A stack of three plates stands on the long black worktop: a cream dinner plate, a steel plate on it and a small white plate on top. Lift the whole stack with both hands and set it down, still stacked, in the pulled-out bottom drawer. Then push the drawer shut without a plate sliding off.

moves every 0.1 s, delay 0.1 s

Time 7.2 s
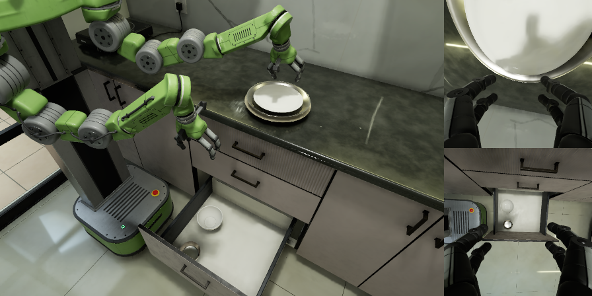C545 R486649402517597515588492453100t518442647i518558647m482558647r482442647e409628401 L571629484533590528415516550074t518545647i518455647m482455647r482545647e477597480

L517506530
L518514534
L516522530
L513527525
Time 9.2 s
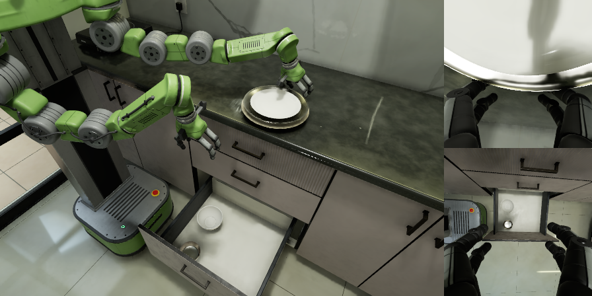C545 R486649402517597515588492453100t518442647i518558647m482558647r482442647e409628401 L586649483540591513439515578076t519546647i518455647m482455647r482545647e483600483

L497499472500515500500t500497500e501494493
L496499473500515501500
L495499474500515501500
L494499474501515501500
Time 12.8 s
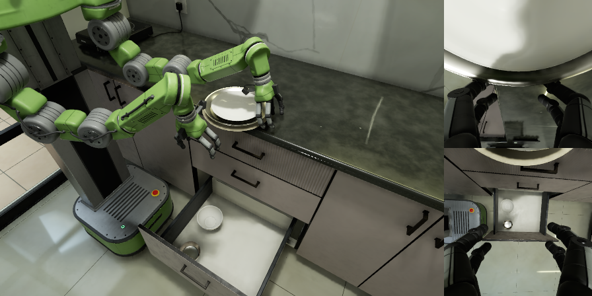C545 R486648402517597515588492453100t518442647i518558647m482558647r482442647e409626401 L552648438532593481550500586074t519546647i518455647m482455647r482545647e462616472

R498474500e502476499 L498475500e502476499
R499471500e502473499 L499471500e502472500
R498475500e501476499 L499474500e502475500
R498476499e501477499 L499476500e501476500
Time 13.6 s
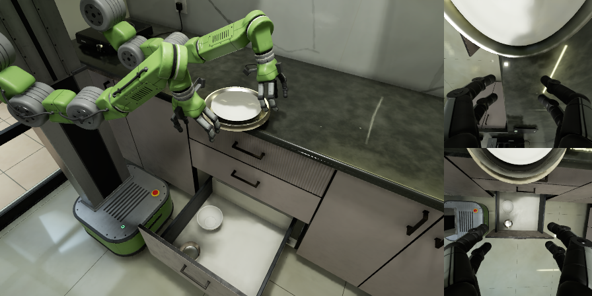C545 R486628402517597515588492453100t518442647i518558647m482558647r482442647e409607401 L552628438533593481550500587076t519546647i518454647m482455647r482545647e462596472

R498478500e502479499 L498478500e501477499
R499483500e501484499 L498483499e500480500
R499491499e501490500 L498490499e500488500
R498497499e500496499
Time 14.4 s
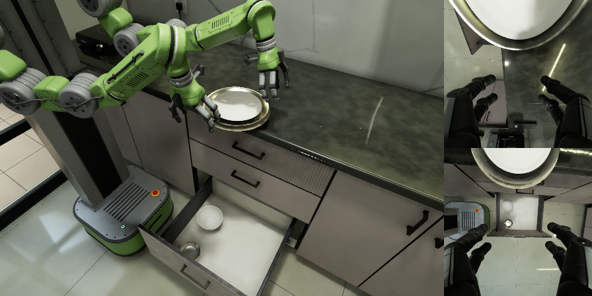C545 R486620402517597515588492453100t518442647i518558647m482558647r482442647e408597401 L552619438532593481550500587076t519546647i518454647m482455647r482545647e462586472

R499500504500497499500 L497499503501501501500t499507500i500494500m500493500r500507500
R501501510500493498500 L495501507502503504500t500512500i500488500m500487500r500513500
R503503519499487497500e501500507 L493503514504506507500t500511500e505495501
R505505526499482495500 L491506520505509510500r500507500
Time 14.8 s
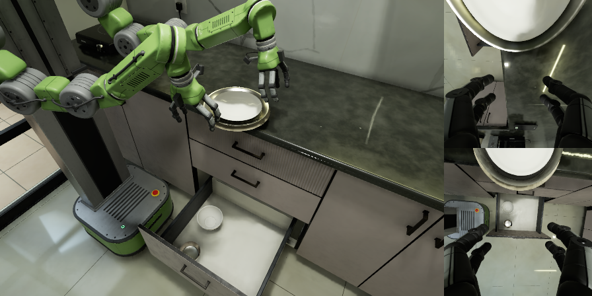C545 R486620403518597516589491455100t518442647i518558647m482558647r482442647e409598402 L552619439531593482551500586082t518549647i518451647m482451647r482548647e462585473

R507508533498478494500 L489508525506512514500
R508509538498475493500 L487509529507514516500e518478507
R509508541498473493500e504504515 L486509530507515517500e519482507
R508509541498473492500e502503515 L486510530506515517500e521484507
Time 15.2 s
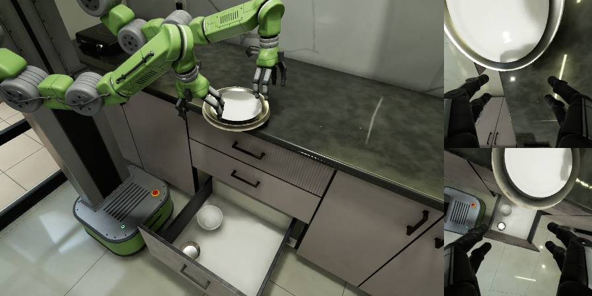C545 R490623416520596519597483485100t518442647i518558647m482558647r482442647e409600407 L547623449511599487564503576100t518558647i518442647m482442647r482558647e467579476

R508508540498473491500e502502515 L486509530505515517500e522480507
R508510540498473491500e503504515 L486510530504515518500e522479507
R508508537498476492500e505504514 L487508528503514516500e522481507
R506507532498479493500e504502508 L488508524502512514500e519484505
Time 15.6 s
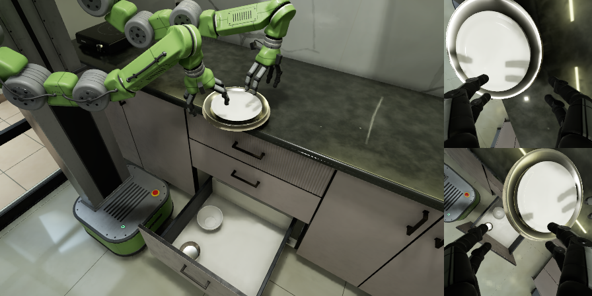C545 R494627433522595523593472523100t518442647i518558647m482558647r482442647e410601413 L542628462484599494577516562100t518558647i518442647m482442647r482558647e475572479

R504504524499484494500e502499506 L490506518502509511500e515488504
R502502516499489495500 L492502512501506507500e512491502
R500502509 L494501506501504504500e506495501
R499500503500498499500
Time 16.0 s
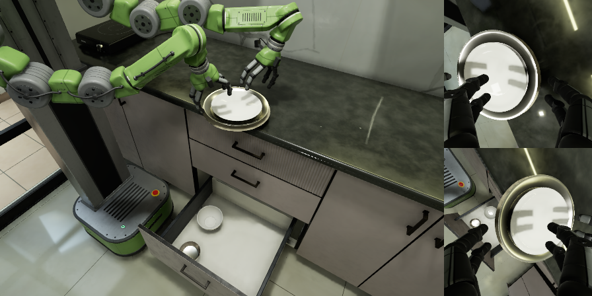C545 R497630444524593527582466546100t518442647i518558647m482558647r482442647e411601417 L538631470467595499581528552100t518558647i518442647m482442647r482558647e481567481

hold
hold
R497504501500503500500 L498504499500502499500
R496510503500504500500 L499510498500504499500
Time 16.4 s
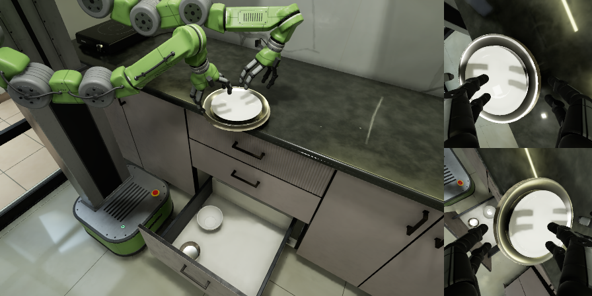C545 R497630445524593527581466547100t518442647i518558647m482558647r482442647e411602418 L538631471466594501581529550100t518558647i518442647m482442647r482558647e482566481

R496520504500504500500e498505502 L498519498500504500500e503520497
R498526503500503499500e498502501 L498524498e503524498
R498527501 L497527499500501500500
R498524500 L498523500
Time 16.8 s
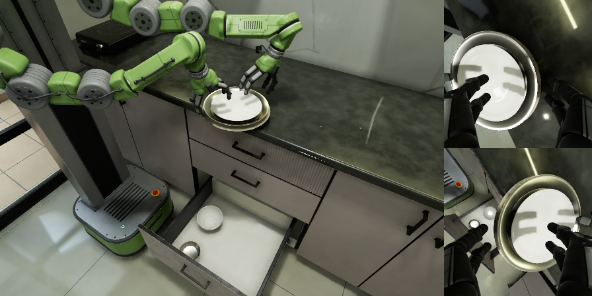C545 R496637447525593526584466543100t518442647i518558647m482558647r482442647e409604419 L538638470466594502583529547100t518558647i518442647m482442647r482558647e483573480

R498518499 L497518500
R499513500500500500500 L497512500
R501508501e505509501 L494508498
R504504503 L492503497
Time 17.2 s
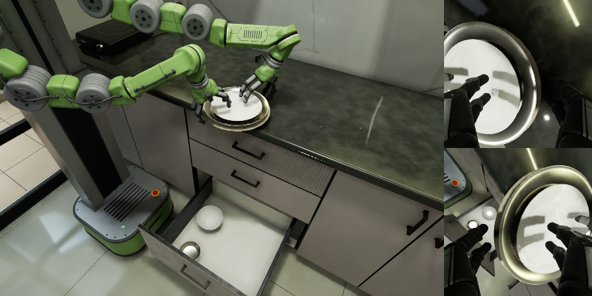C545 R496646447526593526584465543100t518442647i518558647m482558647r482442647e407608418 L538647470466594502584529546100t518558647i518442647m482442647r482558647e483577480

R507501503 L489502495
R508500504 L488499494
R507499504 L487499494
R506498503 L488498495
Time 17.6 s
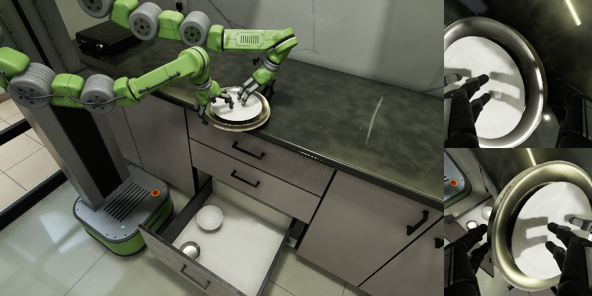C545 R499647448525593525584466543100t518442647i518558647m482558647r482442647e410608419 L536648468466594502584529546100t518558647i518442647m482442647r482558647e480583479

R503498502
Rt500503500
R500498500t500506501r500503501 Lt500494501r500494501
Rt500507501r500504501
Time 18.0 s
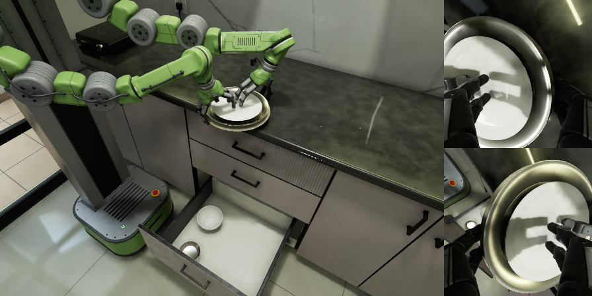C545 R501647449525593526584466543104t519438646i518558647m482558647r482439646e411607420 L534648467467594502584528546104t518562646i518442647m482442647r482563646e478585479

Rt500507501r500505501 Lt500493501r500493501
R501497500t500508501 L494498498t500492501r500492501
R502496501r500505501 L493497497t500494501i500501500m500502500r500493502
R502492501t500509502r500506501 L494494497t500491502i500508501m500509501r500488503
R501488501t500510502 L495490497t500487502i500514501m500515501r500481503
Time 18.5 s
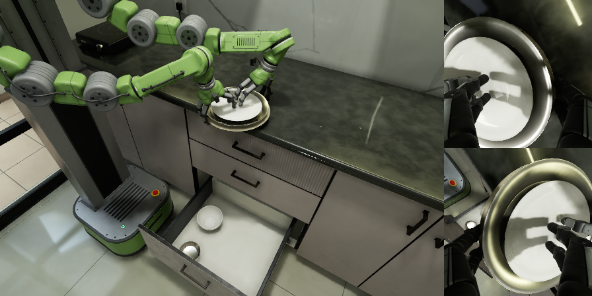C545 R502648449525594525584466543104t519437645i518558647m482558647r482439646e411607420 L533648467467594503584529546104t518563646i518443647m482443647r482564645e478585479

R501484501t500509502i500498500m500498500r500506501 L495487497t500483502i500517501m500517501r500476503
R501482501t500510502i500492501m500492501r500512502 L494485497t500486501i500510500m500510500r500479502
R501482501t500515502i500485501m500485501r500519502 L494486497t500491501i500501500m500501500r500486502
R501484501t500519502i500482501m500482501r500524503 L494489496t500494501i500493500m500493500r500492501
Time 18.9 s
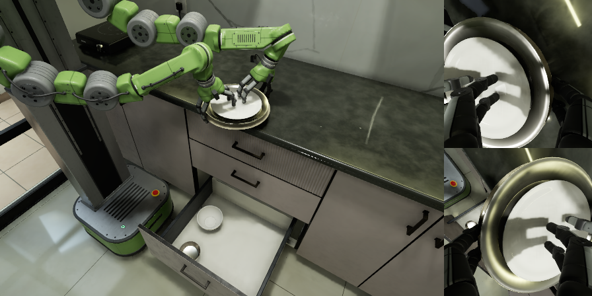C545 R501644449525593526584466542103t519435645i518554647m482554647r482436645e412606420 L534643467467594503584529546084t518558647i518458648m482459647r482559647e478583479

Rt500517502i500489500m500489500r500521502 L494493496t500496501i500491500m500491500r500494501
R502492502t500512502i500499500m500499500r500514502 Lt500495501i500491500m500491500r500494502
Rt499507501i500507500m500507500r500508501 Lt500493501i500493499m500493499r500492501
Rt499506501i500510500m500510500r500505501 Lt500493501i500495499r500492502
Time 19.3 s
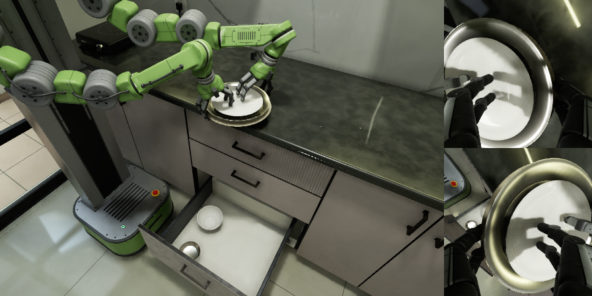C545 R501642449525593526584466542086t519439646i518542648m482542648r482443646e412605420 L534642467466594503584529546100t518565646i518449648m482450648r482566645e478581479

R501493500t500505501i500510500m500510500r500502501 Li500496499m500496499
R500493494500499499500t500505501r500502501 L493497491499499500500m500497500r500491502
R499492487500498499500i500505499m500505499 L492496486499497500500t500493502i500498500r500491502
R499490478500496499500t500506501i500503499m500503499 L491494479500496499500
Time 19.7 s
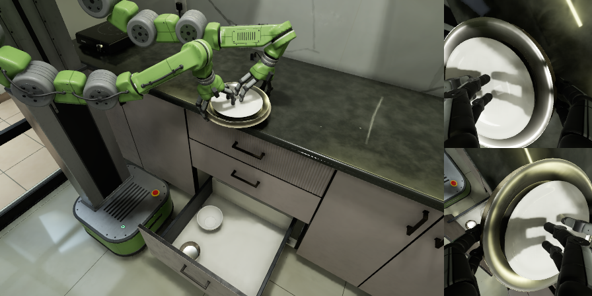C545 R501642447525593526583466543101t519436645i518552648m482552648r482438646e412605419 L533642466466594502583530547104t518565645i518445647m482445647r482567645e477581479

R498488471500494499500i500503499m500503499r500505501 L490492474500495499500t500490502i500504501m500505501r500486503
R498486463499493500500 L488490467500493499500t500485502i500511501m500512501r500479503
R497485458499492500500 L487489463500491499500t500480502i500520500m500520500r500471503
R497486454500490500500t500506501i500501500m500501500r500506501e507491487 L486490459500490499500t500479501i500520499m500520499r500469501e495498483
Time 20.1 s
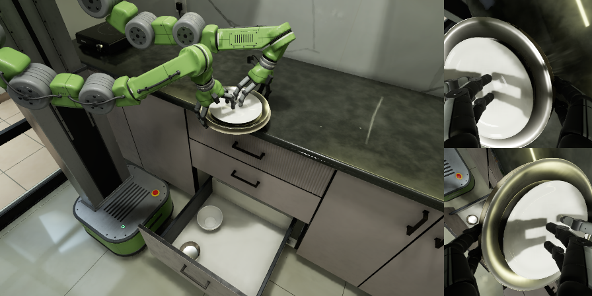C545 R501639435523593528580466550105t519434645i518555647m482555647r482435645e412605414 L530640456466594499579529554095t518562646i518450648m482451648r482563646e476582475

R497489451500489499500t500509502i500499500m500499500r500510502 L484494456499490500500t500486501i500509500m500508500r500479502e495499482
R498490450500490499500t500513503i500495501m500495501r500514503e507491485 L483495455499490500500t500493500i500496500m500498500r500488501e495501481
R498490451499490500500t499517503i500490501m500490501r500521503 L484495454499490500500t500497501i500488501m500493501r500495501e495504480
R498490452499490500500t499522503i500485501m500485501r500527503 L484494453500491500500t500498500i500487500m500491500r500497501e495502479
